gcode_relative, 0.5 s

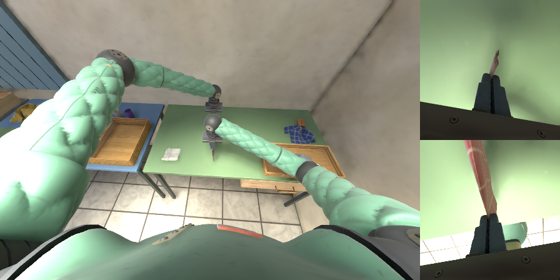R 627 -17 965, 0 0 -100, -5 -100 0, 2. L 879 -28 965, 0 0 -100, -5 -100 0, 2. Base. Head 0 52. Camera 145 -5 1667, 61 0 -80, 0 -100 0

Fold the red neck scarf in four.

T1 G91 G1 X-1.8 Y2.5 Z1.2 A-0.1 B-0.1 C0.0 S2.0
T2 G91 G1 X-2.1 Y2.4 Z1.5 A-0.1 B-0.1 C0.0 S1.0
M100 (base) 0.2 -0.3 0.0
